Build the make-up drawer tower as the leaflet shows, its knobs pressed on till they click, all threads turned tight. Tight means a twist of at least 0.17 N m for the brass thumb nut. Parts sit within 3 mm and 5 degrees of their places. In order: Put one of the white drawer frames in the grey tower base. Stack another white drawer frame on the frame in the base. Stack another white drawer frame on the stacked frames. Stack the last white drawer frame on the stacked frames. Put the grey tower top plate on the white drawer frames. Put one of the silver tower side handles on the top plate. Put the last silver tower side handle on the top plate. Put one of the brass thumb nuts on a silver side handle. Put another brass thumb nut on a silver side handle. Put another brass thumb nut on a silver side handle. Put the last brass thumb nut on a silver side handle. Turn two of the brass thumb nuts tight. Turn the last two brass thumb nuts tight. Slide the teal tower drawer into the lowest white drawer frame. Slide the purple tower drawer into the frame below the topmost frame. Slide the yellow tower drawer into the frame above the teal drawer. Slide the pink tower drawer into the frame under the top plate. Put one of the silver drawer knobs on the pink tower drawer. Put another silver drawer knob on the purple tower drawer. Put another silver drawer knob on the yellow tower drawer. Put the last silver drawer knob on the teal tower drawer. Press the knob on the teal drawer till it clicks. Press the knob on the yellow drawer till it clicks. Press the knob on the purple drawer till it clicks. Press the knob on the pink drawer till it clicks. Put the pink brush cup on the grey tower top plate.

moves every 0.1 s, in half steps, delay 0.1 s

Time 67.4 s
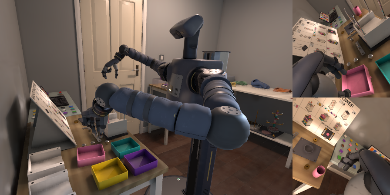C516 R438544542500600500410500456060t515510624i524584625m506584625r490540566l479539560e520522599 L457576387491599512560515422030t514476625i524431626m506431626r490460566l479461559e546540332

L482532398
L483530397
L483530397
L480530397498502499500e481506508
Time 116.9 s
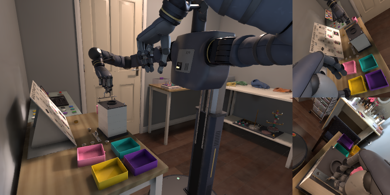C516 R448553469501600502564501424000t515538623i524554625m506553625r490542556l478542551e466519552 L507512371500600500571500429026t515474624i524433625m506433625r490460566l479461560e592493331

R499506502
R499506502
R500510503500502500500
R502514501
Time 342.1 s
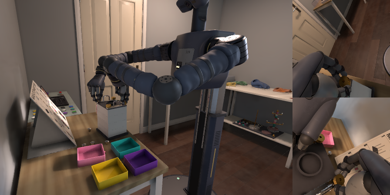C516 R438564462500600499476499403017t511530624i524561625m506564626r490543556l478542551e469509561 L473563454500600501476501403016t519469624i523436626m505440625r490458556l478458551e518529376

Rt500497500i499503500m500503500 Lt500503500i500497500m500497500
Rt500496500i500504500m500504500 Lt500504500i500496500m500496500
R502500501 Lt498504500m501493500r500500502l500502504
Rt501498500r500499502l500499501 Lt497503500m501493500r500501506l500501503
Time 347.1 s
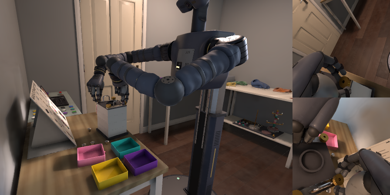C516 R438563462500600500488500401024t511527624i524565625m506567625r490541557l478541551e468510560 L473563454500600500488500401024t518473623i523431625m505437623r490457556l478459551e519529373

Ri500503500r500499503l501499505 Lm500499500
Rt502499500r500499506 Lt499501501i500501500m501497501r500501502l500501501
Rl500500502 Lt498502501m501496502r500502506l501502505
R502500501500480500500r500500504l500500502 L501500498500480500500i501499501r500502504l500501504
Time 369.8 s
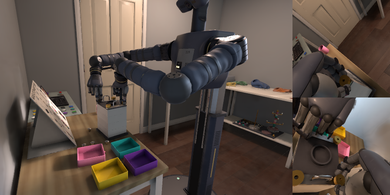C516 R438564462500600500523500403016t511531624i524560625m507564625r490543556l478542551e465509555 L473564453500600500523500403015t519468623i524435625m505441623r490457556l478458551e523525366

R498498499500510500500 L505498504500522500500
R498498499500514500500 L503498505500538500500
R498498499499512502500 L503498505501530498500
hold
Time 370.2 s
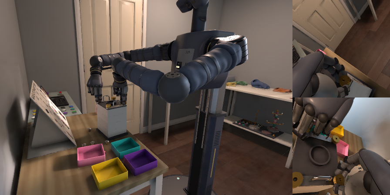C516 R438564462500600500518500402017t515531624i524561625m507563625r490543556l478542551e465509555 L473564453500600500510500401015t516467623i524435625m505440624r490457556l478458551e521525368

L505498504500504500500
hold
R501498498500498500500t506517495i499493498m499493497 L505498504500506500500t496475490m501506498
R501498498500478500500t502506498i500498499m500498499 L505498504500522500500
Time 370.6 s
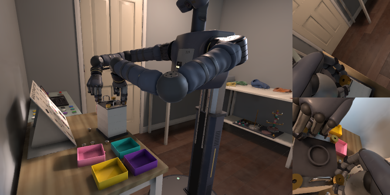C516 R438564462500600499516499401017t515530624i524561625m507563625r490543556l478542551e466508556 L473564453500600500505500400015t516467623i524435625m505440624r490457556l478458551e521525369

R500498500500460500500t500501500i500499500m500499500 L505498504500538500500
R500498500500468500500t500501500i500499500 L505500504500530500500t498474489i497517494m501508497
Rt499502500i499500500m499500500r500497510l501497509 L504498501500514500500t503477491i497518494m500506498
Rt500507498i499497499m500498499r500497509l501497508
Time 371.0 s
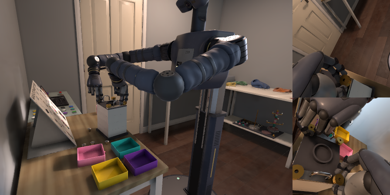C516 R438564462500600499535499406019t516529625i524563625m506564625r490543556l478542551e464510552 L472564453500600500488500401012t511465623i524435625m506442624r490457556l478458551e519525372

Rt500510497i499496498m500496498r500499504l501499503 Lt503478492i498517494m500505498
Ri499496499m500496499r500500497 Lt503479493i498517495
Rt500510497i499494498m500495498r500500497 Lt503480493i498516495m501504499
Rr500500498l500500498 Lt503484495i498513496m500503499
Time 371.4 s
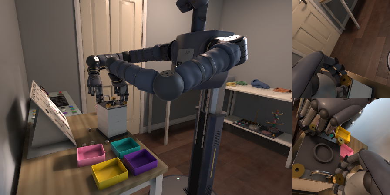C516 R438564462500600499536499407018t516531624i524564625m506564625r490541562l479540556e464510552 L472564453500600500487500401012t511466623i524435625m506442624r490457556l478458551e518525372

Rt500504499i500497499m500498499r500500501l501500500 L507500501t501493498i499505499m500501500
Rt500499500i500501500m500501500l500500501 L509500502t500500499i500499500m500500499
Rt500498500i500502500m500502500 Lt500501500i500498500m500498500
R503500500t500497500i500503500m500503500 Lt500502500i500497500m500497500
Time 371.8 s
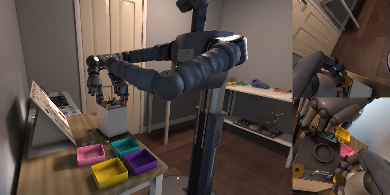C516 R438564462500600499535499407019t516530624i524564625m506564625r490540562l479540556e464510552 L472563453499600500487500401014t511467624i524434626m506441624r490457556l478458551e518525372

Rt500496500i500504500m500504500 Lt500503500i500496500m500496500
Ri500503500 Lt502506500i500496500m500492500r500502503l501502502
Rt500497500r500500502l500500501 Lt504507500i500499500m501491500r500501503l501502503
Rl500500502 Lt504505501m501494501r500502507l501502506
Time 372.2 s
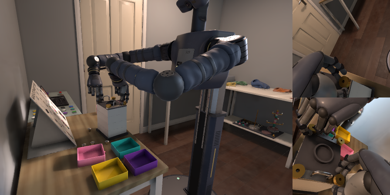C516 R438564462500600499535499407027t516526624i524568625m506568625r490540562l479540556e464510552 L473564453500600500486500401024t511472624i524430626m506436624r490457557l478459551e519525372

Rt499499500r500500502 Lt502502501m500498501r500500504
R500498500500498500500i500501500r500500502l500500502 L500500500500498500500r500500502l500501503
R500498500500478500500 L500500500500466500500m500501500r500500502l500500502
R500500500500456500500 L501500498500428500500
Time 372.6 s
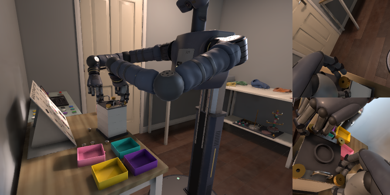C516 R438564462500600500536500407029t515525624i524569625m506569625r490540565l478540558e464510552 L473564453500600500486500401031t514476625i524430626m506430625r490459562l479461557e519525372

R501500498500462500500 L502500497500406500500r500500502l501500502
R502498497500482500500 L502500497502404501500r500500502e530522475
Re498494499 L502498501502432501500
L499496504502470501500r500501501
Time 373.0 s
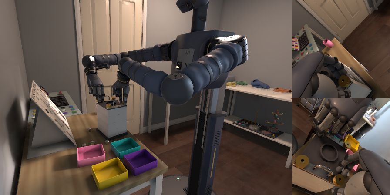C516 R438564461500600499556499417029t515525624i524569625m506569625r490540566l478540559e462511547 L473564453500600499545499410031t514476625i524430626m506431625r490459565l479461559e525527365

L499498502500492500500r500501501
hold
hold
hold
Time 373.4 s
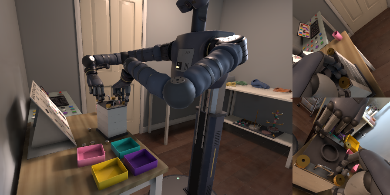C516 R438563462500600499556499417029t515525624i524569625m506569625r490540566l478540559e462510547 L473563453500600500557500418031t514476625i524430626m506431625r490460566l479461559e525529365

hold
hold
hold
hold
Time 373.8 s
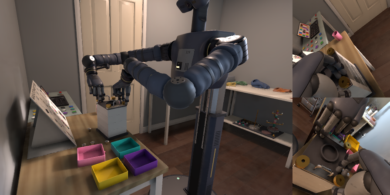C516 R438563462500600499556499417029t515525624i524569625m506569625r490540566l478540559e462510547 L473563453500600500556500417031t514476625i524430626m506431625r490460566l479461559e525529365

R500474500 L503476500
R499446507 L505452494
R499432533 L515448468500498500500
R498434560 L526462439500496500500
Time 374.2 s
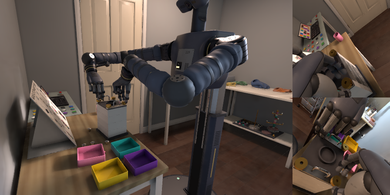C516 R438558462500600499556499417029t515525624i524569625m506569625r490540566l478540559e462508548 L474559453500600500556500417031t514476625i524430626m506431625r490460566l479461559e525526364

R499442581500506500500 L535474418500494500500
R499454591500510500500e538472571 L541482407498494499500
R497472600501518498500 L541486404500494497500
R496484604501524498500 L541488404500494500500
